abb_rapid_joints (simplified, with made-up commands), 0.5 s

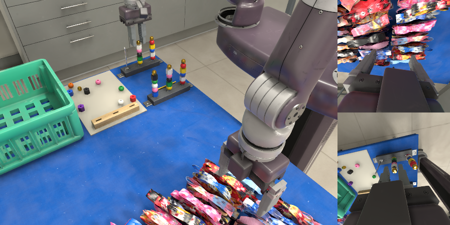R joints 51 14 35 107 0 24 39, 265 -440 117, 0 0 -100, -100 0 0, 27. L joints -2 18 30 113 0 20 2, 373 179 107, 0 0 -100, 0 -100 0, 94. Torso joints 769. Base. Camera 650 329 566, -41 -61 -68, -83 56 0
T_ROB_R: MoveAbsJ [50.8,13.7,35.5,106.8,0.2,23.9,39.2], v10, fine, tool0;
T_ROB_R: g_MoveTo 26.5;
T_ROB_L: MoveAbsJ [-1.7,17.6,30.4,112.5,0.0,19.5,1.7], v10, fine, tool0;
T_ROB_L: g_MoveTo 94.0;
Set_torso [769.4];
Set_base [0.0,0.0,0.0];

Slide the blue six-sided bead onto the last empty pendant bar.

T_ROB_R: MoveAbsJ [50.3,11.5,34.4,107.5,1.5,25.2,-0.5], v40, fine, tool0;
